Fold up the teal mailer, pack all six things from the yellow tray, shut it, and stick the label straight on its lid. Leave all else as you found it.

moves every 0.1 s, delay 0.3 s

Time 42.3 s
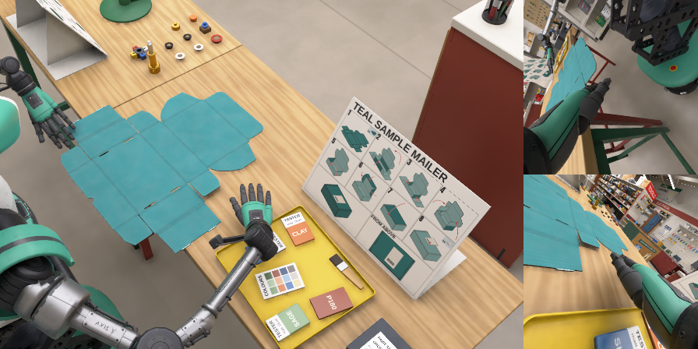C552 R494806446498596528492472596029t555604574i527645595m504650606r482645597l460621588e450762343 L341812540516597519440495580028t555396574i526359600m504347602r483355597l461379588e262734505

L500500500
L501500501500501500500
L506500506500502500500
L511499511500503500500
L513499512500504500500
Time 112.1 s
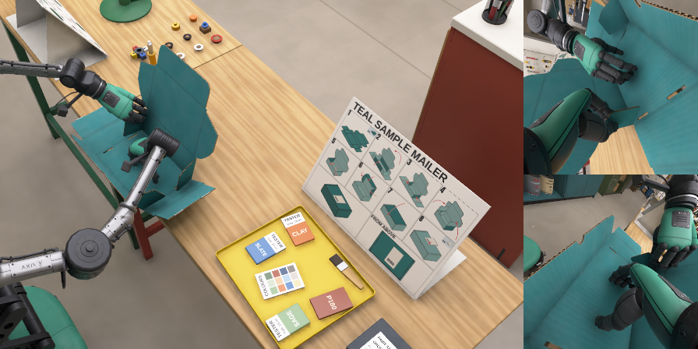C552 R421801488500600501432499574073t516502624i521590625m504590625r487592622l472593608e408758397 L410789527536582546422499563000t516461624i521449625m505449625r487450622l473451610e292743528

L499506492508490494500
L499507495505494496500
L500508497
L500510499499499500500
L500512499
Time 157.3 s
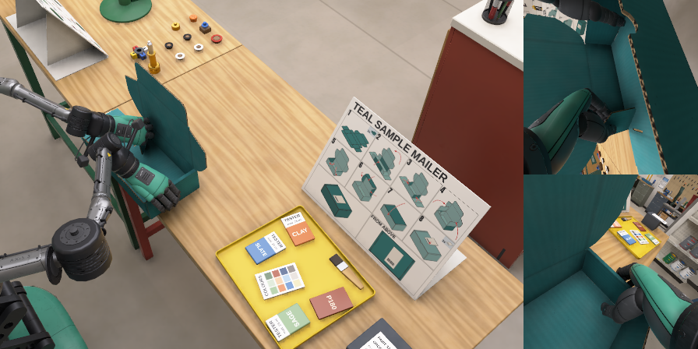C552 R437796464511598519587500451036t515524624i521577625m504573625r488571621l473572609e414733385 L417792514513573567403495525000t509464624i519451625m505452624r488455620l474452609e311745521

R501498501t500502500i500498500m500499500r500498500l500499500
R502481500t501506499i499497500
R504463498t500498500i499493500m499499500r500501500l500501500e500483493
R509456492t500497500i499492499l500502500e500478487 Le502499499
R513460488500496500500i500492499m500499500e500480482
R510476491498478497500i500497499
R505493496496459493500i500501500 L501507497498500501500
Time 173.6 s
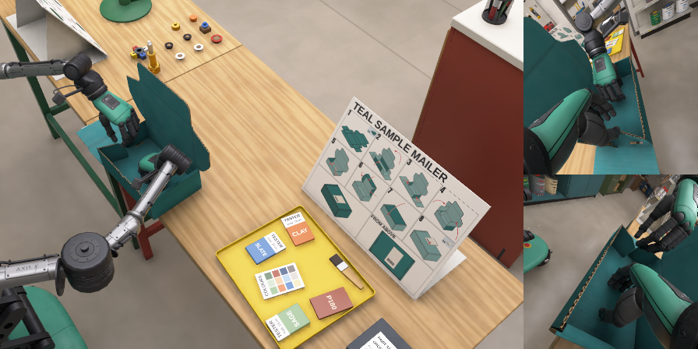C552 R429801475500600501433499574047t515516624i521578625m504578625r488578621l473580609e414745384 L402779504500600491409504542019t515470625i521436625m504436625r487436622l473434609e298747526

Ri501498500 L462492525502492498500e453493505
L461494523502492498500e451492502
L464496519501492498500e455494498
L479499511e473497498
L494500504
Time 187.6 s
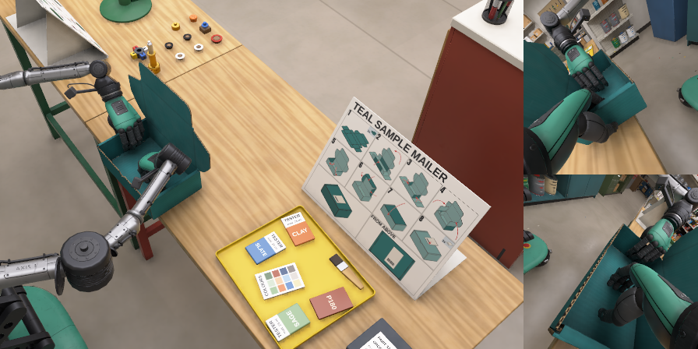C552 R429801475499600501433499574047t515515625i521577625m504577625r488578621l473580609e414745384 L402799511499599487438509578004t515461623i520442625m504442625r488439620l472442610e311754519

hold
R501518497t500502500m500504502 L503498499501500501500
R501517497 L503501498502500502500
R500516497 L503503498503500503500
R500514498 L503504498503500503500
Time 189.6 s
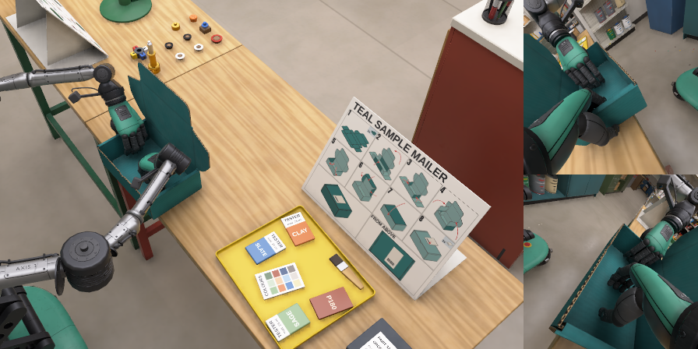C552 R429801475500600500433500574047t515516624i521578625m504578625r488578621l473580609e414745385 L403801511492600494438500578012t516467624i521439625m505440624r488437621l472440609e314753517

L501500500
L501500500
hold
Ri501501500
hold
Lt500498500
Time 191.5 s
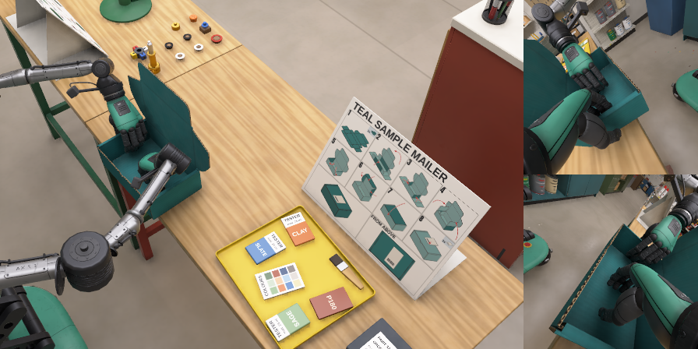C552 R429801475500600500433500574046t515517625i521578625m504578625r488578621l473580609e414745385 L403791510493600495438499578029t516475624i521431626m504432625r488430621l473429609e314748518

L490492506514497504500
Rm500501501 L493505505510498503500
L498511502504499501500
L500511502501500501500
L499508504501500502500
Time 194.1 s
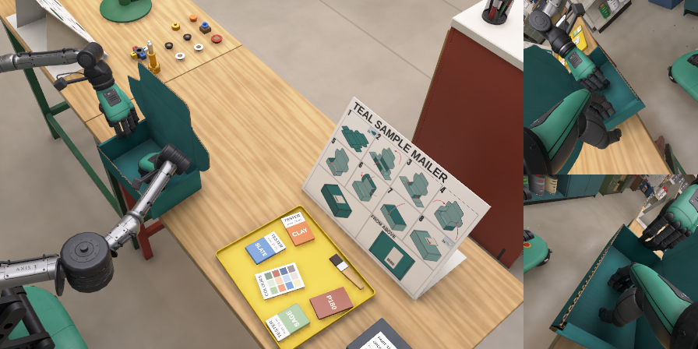C552 R429801475500600501433499574047t515516624i520578626m504578626r488578621l473580609e414745384 L399783512488598515436481574029t516475624i521431625m504432624r488430621l473428609e311741521

L498505504t499503500i501498500m500496502r500497500l500497500
L496487505500498501500t499504500i501497500m500495502e494491503
Ri500499500 L493469506499496498500i501497500m500495502r500497500l500497500e488485507
R501511497 L488466504497492493500t500502500i500498500m500498500
R501509497 L484476502495489490500i499499500m500500499
R501509498499501501500 L482484502494487489500i499500500m500501499
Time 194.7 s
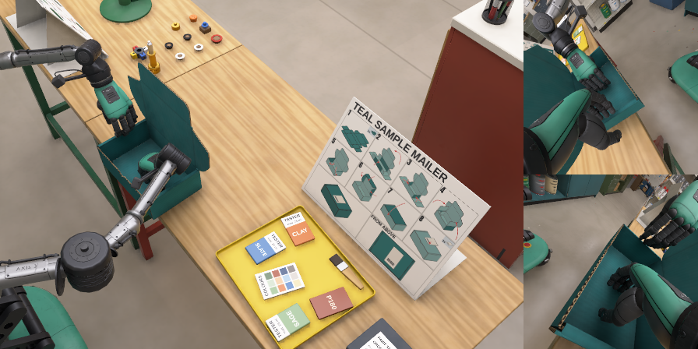C552 R429801475500600500432500574047t515516625i521577626m504577625r488578621l473580609e414745385 L398776513489598514433482572036t515478624i522428625m504427626r488428621l473426609e308738522

R500509498499502501500 L481487501494487489500
R500509498499503501500 L481489501494487488500
R501509497499504501500 L481489501494488488500
R501509498499504500500 L481490501494488488500
R501509498499503500500t502499500e500499496 L481489501494487488500
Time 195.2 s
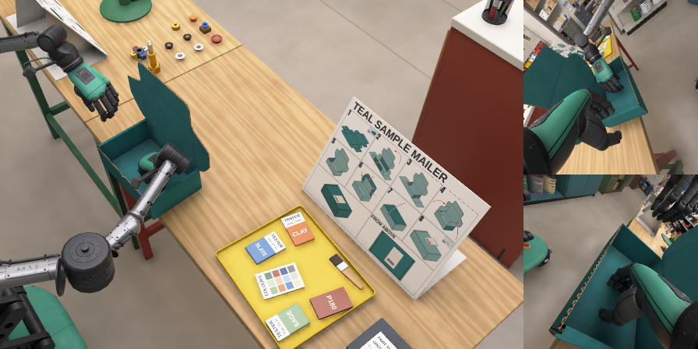C552 R428801475500600500434500575047t514516625i521577626m504578625r488578621l473580609e414745384 L388766513508600504417504556037t515479624i521427625m504427625r488427621l473425609e286739529

Rt503499500 L481489500494487489500
Rt504499500i500501500 L481490500494488489500
L482490500494488488500
Rt505500500 L482490501494487488500
L482490501494487488500
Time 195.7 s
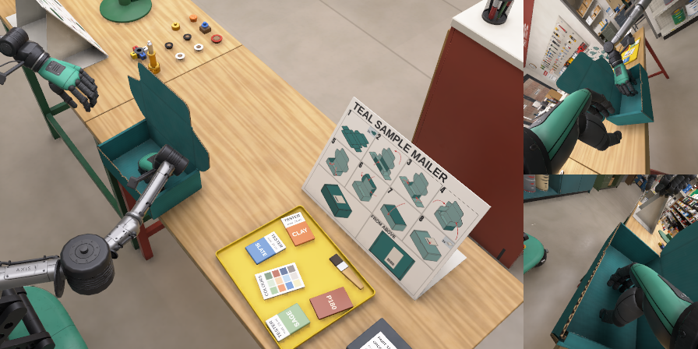C552 R428801475500600500437500578047t513515624i521577626m505578625r488578621l473580609e414744383 L378760513530595499410529534037t515479624i521427625m504427625r488427621l473425609e262740529

Rt505500500 L482491500494488489500
L482490500494488489500
Rt504500500m499501501 L483491500494488489500
L490495499496493493500
Rt503501500
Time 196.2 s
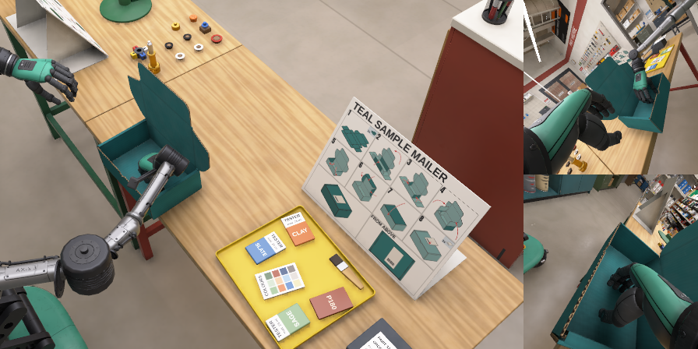C552 R428801475499600500437499578047t515515624i521577625m505578625r488578621l473580609e414744382 L369753513551586499415551508037t515479624i521427625m504427625r488427621l473425609e241738521

Ri500501500m499501501 L502501501500500500500
hold
hold
R501508498499501500500
Rt501501501
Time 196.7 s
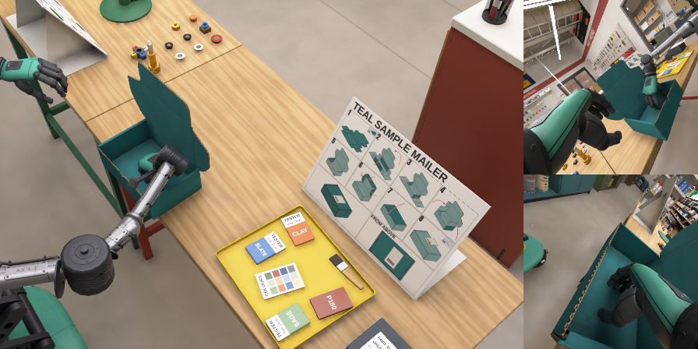C552 R428801475499600500437499578048t516515624i521578625m504578625r488578621l473580609e414744382 L366752512557582499418557501037t515479624i521427625m504427625r488427621l473425609e236737518

B501499499
B502497499
Rt501501500m499500500 B503497500
Ri500499500m499499500 B504496500
Rt499498500 B504496500
Rt497496500m499498500 B504495500
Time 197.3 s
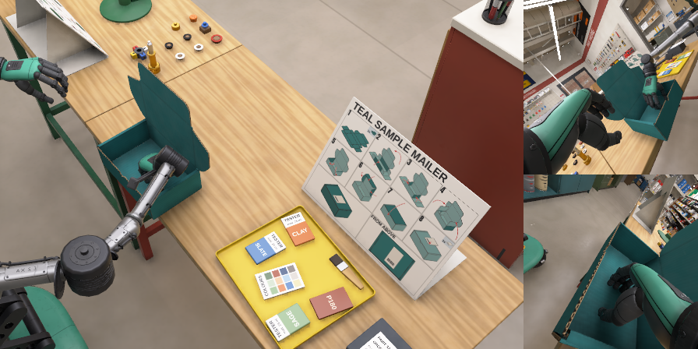C552 R429801474499600500438500578046t517518625i521578625m504579626r488578621l473580609e416744382 L367752512557582499418557501037t515479624i521427625m504427625r488427621l473425609e237737518

B505494500
Rt495494501m500498501 B506493500
Rt495494501m500498501 B507494499
R504508498t495493501m500497501 B507493499
Rt495492500m500497500 B507493500
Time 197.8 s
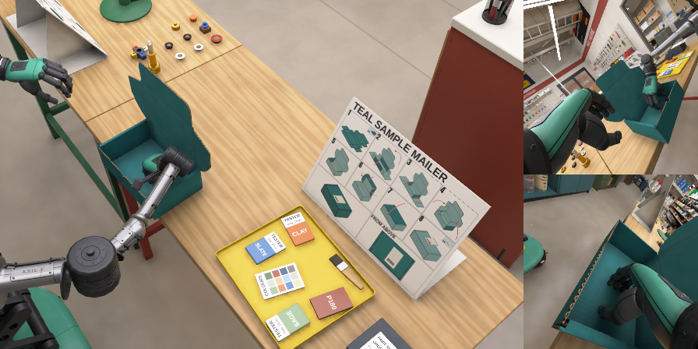C552 R432801474499600500438499578044t518519624i521578625m503579625r488578621l473580609e419744381 L370752512557582499418557501037t515479624i521427625m504427625r488427621l473425609e241737517

Rt494492500 B507492500
B507492500
Rt495493500 B507492500
Rt495493500m501498500 B508492500
B508492500
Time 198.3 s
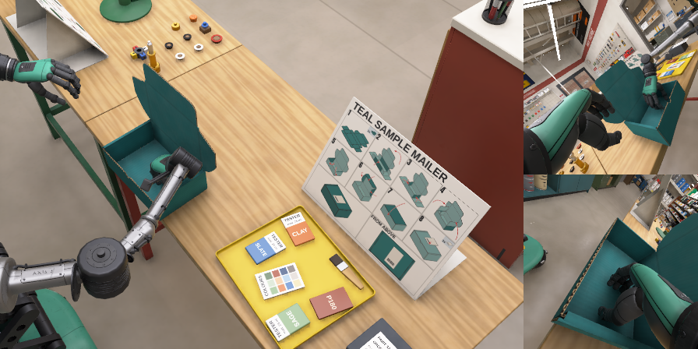C552 R438801473499600500438500579045t516517624i521577625m503578625r488578621l473580609e425744380 L376752511557582499418557501037t515479624i521427625m504427625r488427621l473425609e246737517

Rt496494500 B507493500
B506493499
Rm500499501 B506493499
B506494500
Rm499499501 B506494500
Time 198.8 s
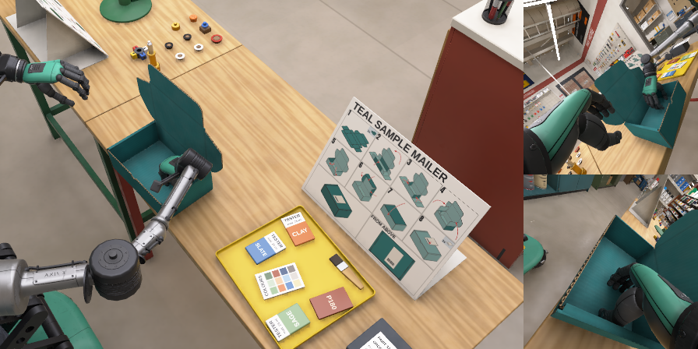C552 R443801472499600500438500579047t515515624i521577625m505577625r488578621l473580609e430744379 L381752510557582499418557501037t515479624i521427625m504427625r488427621l473425609e252737516

Rt497496500i500501500 B505495500
Rt498497500m499500500 B504496500
Rt498498500 B503496500
Rm499501500 B503497500
Rt499498500 B502498500
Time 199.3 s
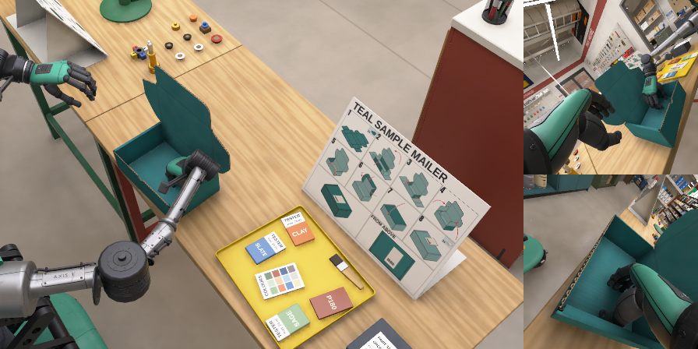C552 R448801471499600500438499579048t513514624i521578625m504576625r488578621l473580609e434744378 L386752509557582499418557502037t515479624i521427625m504427625r488427621l473425609e256737515

Rt499499500m500501501
Rm500502501
Rt500499500i499499500 B501499500
Rt500499500 B502498500
Rt501500500 B503497500
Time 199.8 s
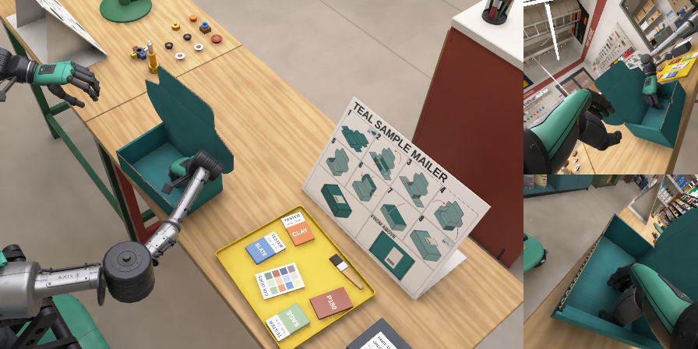C552 R449801471500600500438500579048t513514624i521578625m503577625r488578621l473580609e435744378 L387752509557582499418557502037t515479624i521427625m504427625r488427621l473425609e257737515

Rt500501500 B503496500
Rm500503501 B504495500
Rt501501500i500499500 B505495500
Rt501501500 B507494499
B507493499
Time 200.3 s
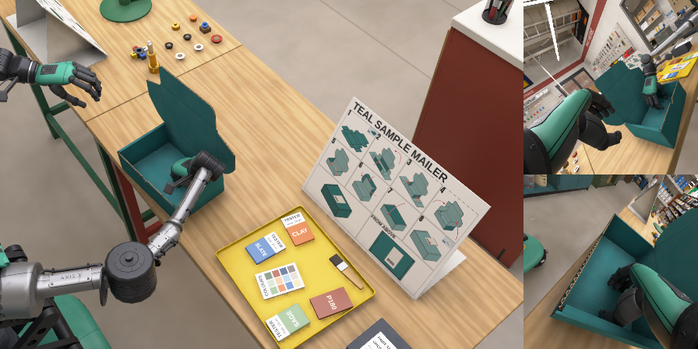C552 R451801470500600500438500579048t514514624i521578625m504577625r488578621l473580609e438744378 L389752508557582499418557502037t515479624i521427625m504427625r488427621l473425609e260737514

Rt501502500m500503501 B507492500
B507492500
Ri500498500 B507493500
B507493500
Rt501502499 B507493500
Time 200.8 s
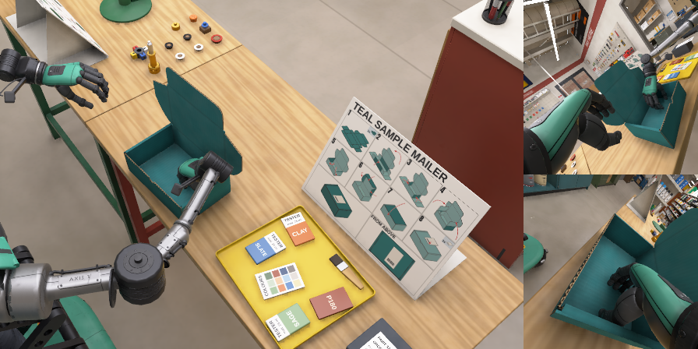C552 R456801469500600500438500579048t515515625i521579625m504578625r488578621l473580609e443744377 L394752508557582499418557502037t515479624i521427625m504427625r488427621l473425609e265737514

B506493500
B505494500
Ri499498500 B505495500
B504496500
B503497500
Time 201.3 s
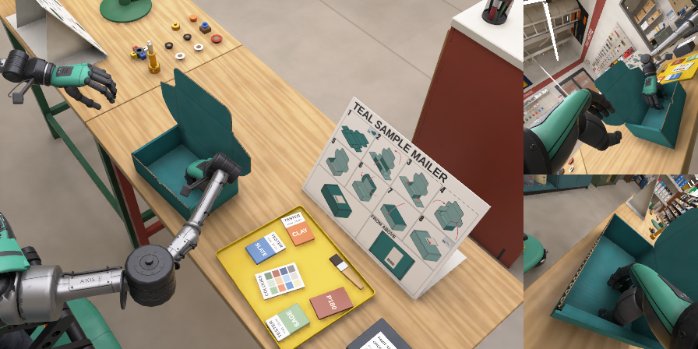C552 R461801469500600500438500579045t515517624i521578625m504577625r488578621l473580609e448744376 L399752507557582499418557502037t515479624i521427625m504427625r488427621l473425609e270737513

Rt500498500 B502498500
Rm499504502
Rt499498501 B501499500
Rt499497501 B502498500
B503497500
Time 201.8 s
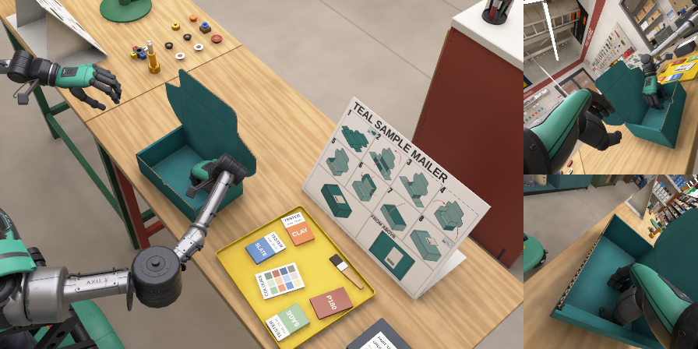C552 R464801468499600500438500579044t516518624i521577625m504577625r488578621l473580609e450744376 L402752506557582499418557502037t515479624i521427625m504427625r488427621l473425609e272737513

Rm499504501 B504496500
Rt498495500i501501500 B505495499
Rt498494500 B505493499
Rt498493500 B506493500
Rt497493500i500501500 B507493500
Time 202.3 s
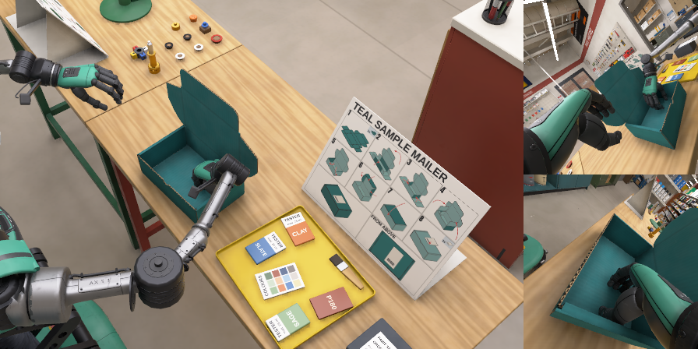C552 R466801468499600500438500579043t516519624i520576625m504578625r488578621l473580609e452744375 L404752506557582499418557502037t515479624i521427625m504427625r488427621l473425609e274737512

Rt497492500 B507493500
Ri500502500 B507492500
Rt497492500m499503502 B506493500
Rt497492500 B506494500
Rt497492500m499503502 B505495500
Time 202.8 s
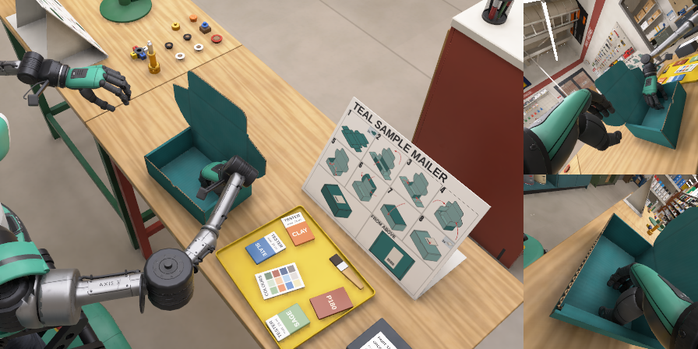C552 R471801467499600500438500579044t516518624i521577625m504578625r488578621l473580609e457744374 L409752505557582499418557502037t515479624i521427625m504427625r488427621l473425609e280737511

B504496500
Ri500499500
Ri500499500 B501499499
hold
hold
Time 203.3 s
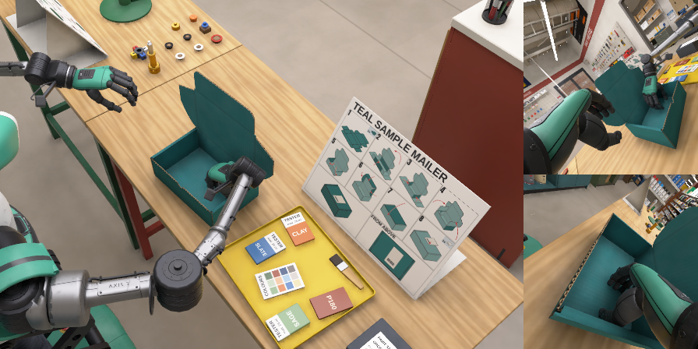C552 R475801466499600500438500579048t514515624i521578625m504577625r488578621l473580609e461744373 L413752504557582499418557502037t515479624i521427625m504427625r488427621l473425609e283737511

R501501500500500500500t501501501i500499500m500502501
Rt502507500i500497500m500499500
Rt502509500i500496500
Rt501502500i500501500m500501500
Rt501500500
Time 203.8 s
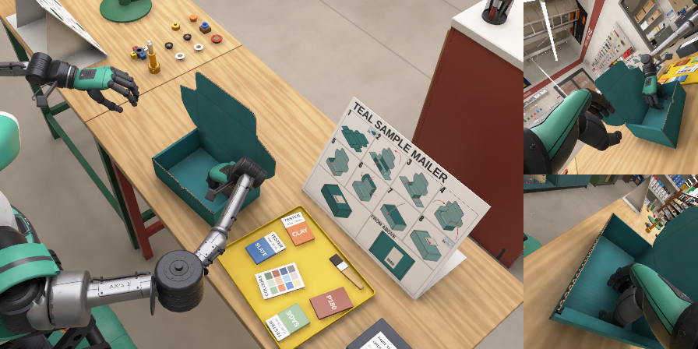C552 R475801466500600500439500579049t514513625i521577625m504577626r488578621l473580609e461744373 L413752504557582499418557502037t515479624i521427625m504427625r488427621l473425609e283737511

Rm500501500
R499496500500499501500
R499487501500497501500
R499471501
R498458498500500500500
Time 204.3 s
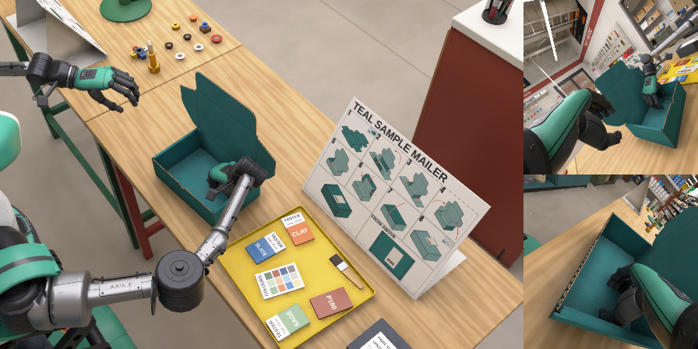C552 R475801466500600500438500579046t515516625i521577625m504577625r488578621l473580609e461744373 L413752504557582499418557502037t515479624i521427625m504427625r488427621l473425609e283737511

R499450495500502500500e502477492
R500449493500503501500e501476492
R508460482500505501500e502482483
R516475469500507500500
R523488459500508500500
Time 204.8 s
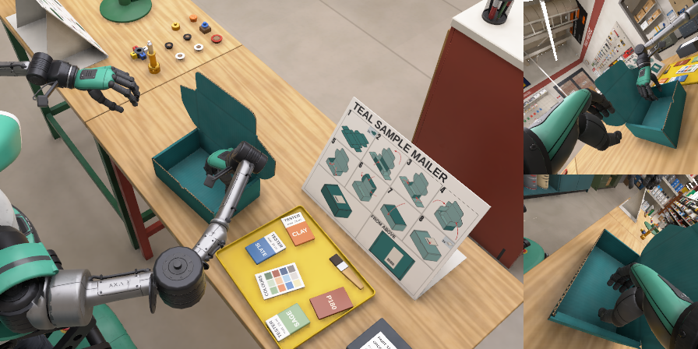C552 R475782465499600501438499578047t515516625i521578625m504577625r488578621l473580609e461735371 L413752504557582499418557502037t515479624i521427625m504427625r488427621l473425609e283737511

R525492456500509501500
R525495455500510501500e497498461
R525497455500509501500
R525497455500509501500
R525498456500509501500
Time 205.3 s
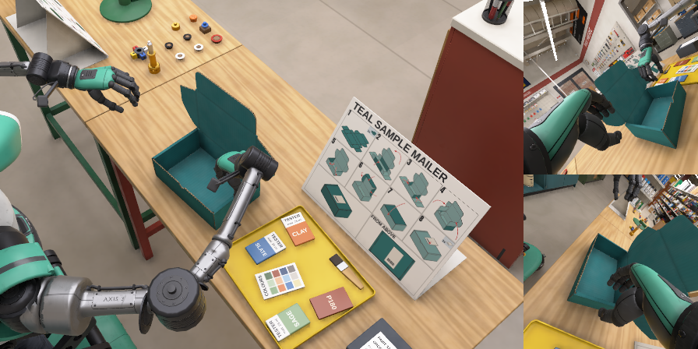C552 R485771446499600501450498587047t515516625i521578625m504577625r488578621l473580609e461732352 L414752504557582499418557502037t515479624i521427625m504427625r488427621l473425609e283737511

R518497469500507500500
R507499487
hold
hold
hold
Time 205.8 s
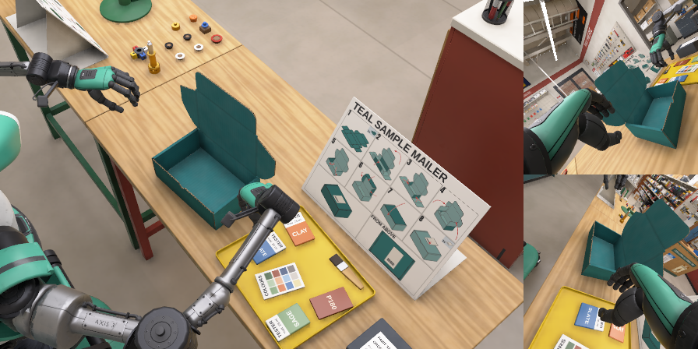C552 R496770426498600502463497593047t515516625i521578625m504577625r488578621l473580609e459733339 L414752504557582499418557502037t515479624i521427625m504427625r488427621l473425609e283736511

hold
R500499499
R499498499
hold
hold
